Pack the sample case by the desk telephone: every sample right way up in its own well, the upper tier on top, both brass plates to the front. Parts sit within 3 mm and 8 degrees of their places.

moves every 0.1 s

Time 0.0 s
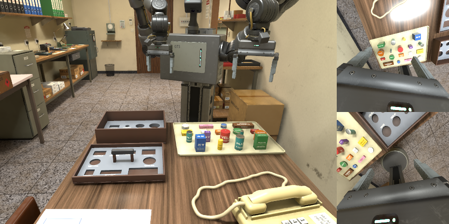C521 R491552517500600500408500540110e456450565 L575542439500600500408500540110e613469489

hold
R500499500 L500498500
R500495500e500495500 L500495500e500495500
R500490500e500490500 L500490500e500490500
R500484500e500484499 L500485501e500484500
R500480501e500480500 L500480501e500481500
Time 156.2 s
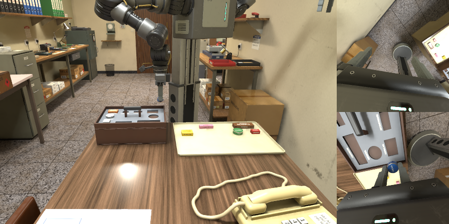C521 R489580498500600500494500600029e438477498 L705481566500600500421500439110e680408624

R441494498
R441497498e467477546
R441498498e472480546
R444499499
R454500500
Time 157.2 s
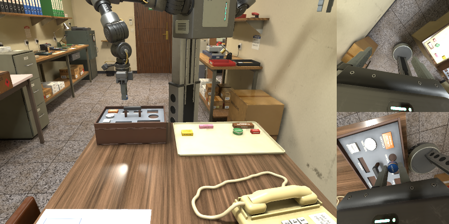C521 R450579497500600500495500600029e420463526 L705481566500600500421500439110e680408624

hold
hold
R501508500
R501517500
R500526500
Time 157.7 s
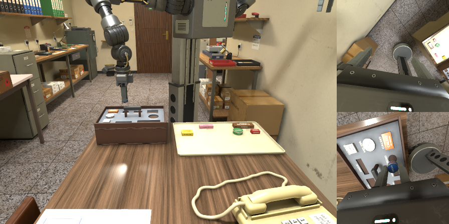C521 R450583497500600500495500600029e421464524 L705481566500600500421500439110e680408624

R500529500
R500525500
R500518500
R500510500
R501505500
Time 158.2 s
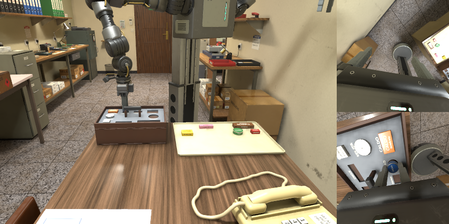C521 R450593497500600500495500600029e425469515 L705481566500600500421500439110e680408624

R500502501
hold
R500500500
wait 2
R500501500
R500503500
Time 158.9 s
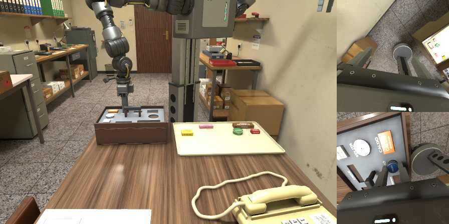C521 R450594497500600500495500600029e425469515 L705481566500600500421500439110e680408624

R500505500
R500506500
R500505500
hold
hold
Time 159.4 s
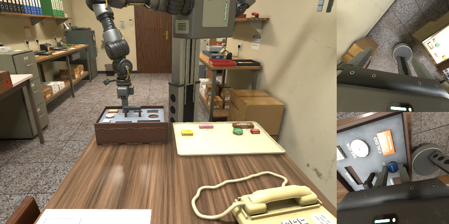C521 R450596497500600500495500600029e427470513 L705481566500600500421500439110e680408624

hold
R500500501500500500511
hold
R500500500
hold
R501495500
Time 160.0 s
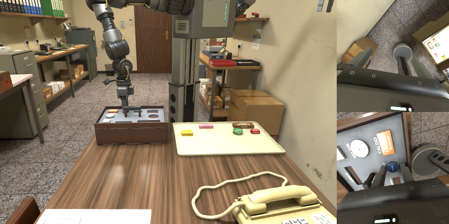C521 R450596497500600500495500600040e427470513 L705481566500600500421500439110e680408624

R503486500
R512480501
R529480501
R544485501500500500496
R552492500
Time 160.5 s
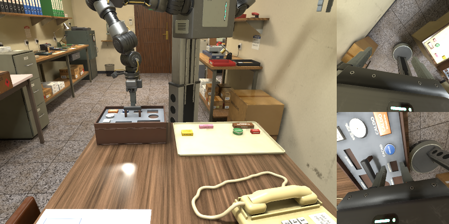C521 R463588498500600500495500600036e426469514 L705481566500600500421500439110e680408624

R556497500
R556499501
R556500501
R554500502
R555500502
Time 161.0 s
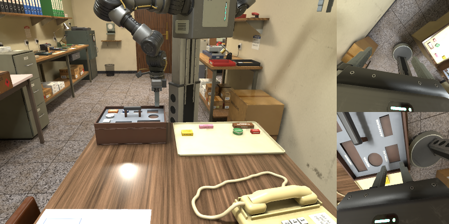C521 R491587498500600500495500600036e440479496 L705481566500600500421500439110e680408624

R555501502
R556504501
R554509501
R553514501e560522471
R550519501
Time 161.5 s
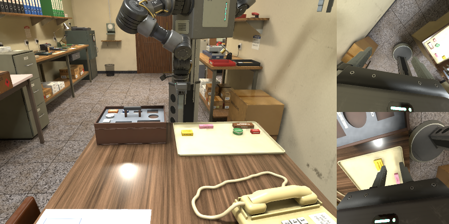C521 R519592498500600500495500600036e466490479 L705481566500600500421500439110e680408624

R549522501
R547526502500499500500
R546528501
R544529501
R538524501
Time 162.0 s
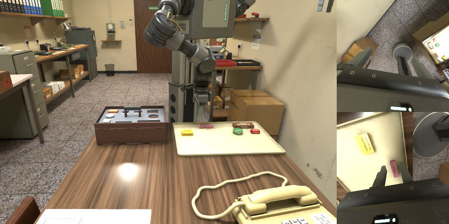C521 R543606499500600501494499600036e493503474 L705481566500600500421500439110e680408624

R528518501
R517511501
R510507501
R504503500
hold
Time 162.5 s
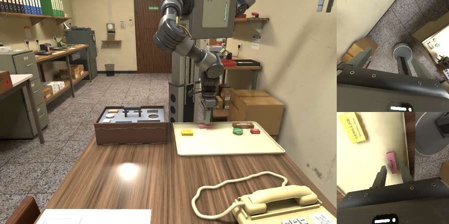C521 R549610499500600500494500600036e503508475 L705481566500600500421500439110e680408624

R500500500
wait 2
R500506500
R500512500
R500514500
R500511500
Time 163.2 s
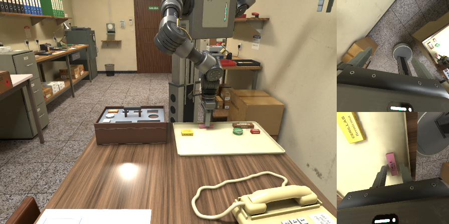C521 R550614499500600500494500600036e503510476 L705481566500600500421500439110e680408624

R500508500
R500505500
hold
hold
hold
R500500500500500500475
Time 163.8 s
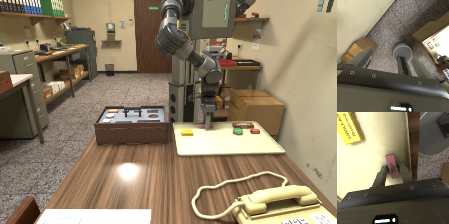C521 R550616499500600500494500600036e503512477 L705481566500600500421500439110e680408624

hold
hold
hold
hold
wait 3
R499489499
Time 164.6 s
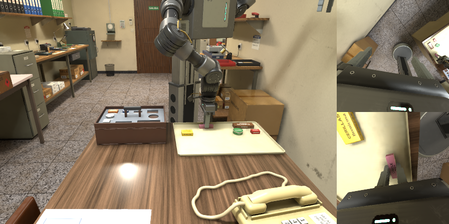C521 R550616499500600500494500600019e503512477 L705481566500600500421500439110e680408624

R495477498e495483493
R485465494
R473461492
R464460489
R459461487
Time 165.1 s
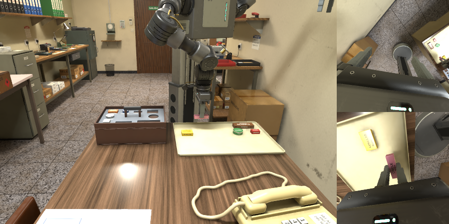C521 R540600496500600500494500600019e492499473 L705481566500600500421500439110e680408624

R457463486
R456465485
R455469485
R452473484
R450479483
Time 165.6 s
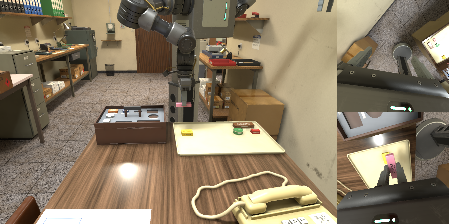C521 R517583488500600500494500600019e464485479 L705481566500600500421500439110e680408624

R447485482
R446492482
R445496482
R446499482
R446500482499501500500
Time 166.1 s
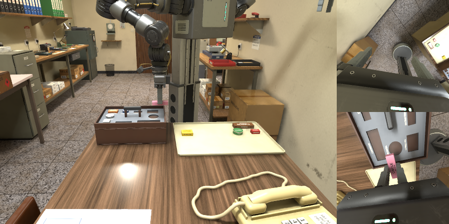C521 R490579479500600500494500600019e441477495 L705481566500600500421500439110e680408624

R445500481
R445499482
R446499482
R448500483e487495518
R459500486e492498512
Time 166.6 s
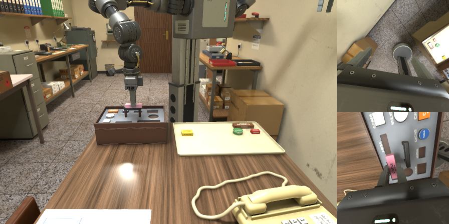C521 R462578470500600500495500600019e430472507 L705481566500600500421500439110e680408624

R472500491e496500507
R484499494e499500503
R491500497
hold
R499500500
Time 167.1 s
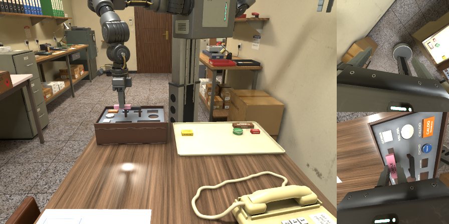C521 R453579467500600500495500600019e429472509 L705481566500600500421500439110e680408624

hold
hold
R500508500
R500517500
R500526500
R500529500
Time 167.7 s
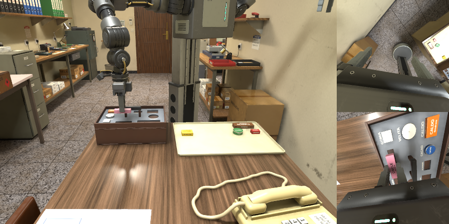C521 R453585467500600500495500600019e431473506 L705481566500600500421500439110e680408624

R500525500
R500517500
R500510500
R500506500
hold
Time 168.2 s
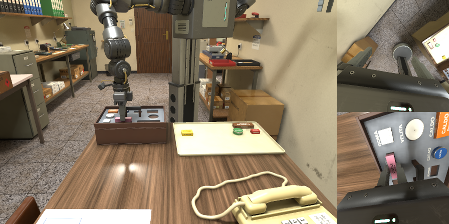C521 R453594467500600500495500600019e435476502 L705481566500600500421500439110e680408624

hold
hold
R500501500
R500503500
R500505501
R500506501
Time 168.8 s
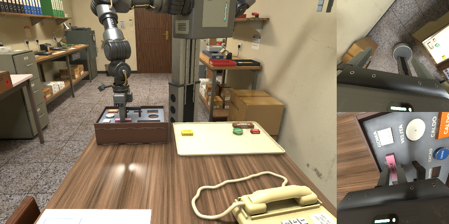C521 R453595467500600500495500600019e435476501 L705481566500600500421500439110e680408624

R500505500
hold
hold
hold
R500500501500500500511
hold
